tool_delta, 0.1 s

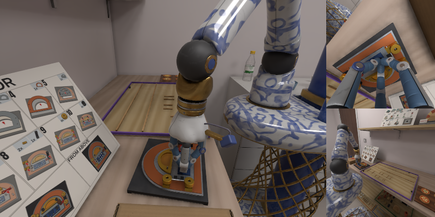R 56 304 322, -3 100 0, -95 -3 -30, 0, tips 0 -7 147, 7 4 146, -7 5 147. Base. Camera 348, 0 42 91, 100 -1 0

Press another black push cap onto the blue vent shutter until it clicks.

R500500511501500500501t500506497i494496496m508495496 B500500500
